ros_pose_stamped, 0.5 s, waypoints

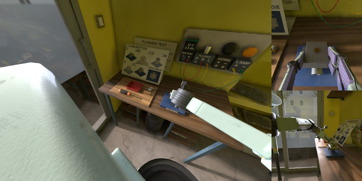R 709 138 910, 73 21 -64, 28 -96 0, 56. Base. Camera 216 56 1352, 52 50 -69, 69 -73 0
pose: {position: {x: 0.7089, y: 0.1384, z: 0.9098}, orientation: {x: -0.898, y: -0.128, z: -0.417, w: 0.060}}
gripper: {position: 0.0557}
base: {forward: 0.0000, left: 0.0000, turn_left: 0.000}

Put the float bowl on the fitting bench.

pose: {position: {x: 0.7088, y: 0.1385, z: 0.9208}, orientation: {x: -0.898, y: -0.129, z: -0.417, w: 0.060}}
gripper: {position: 0.0458}
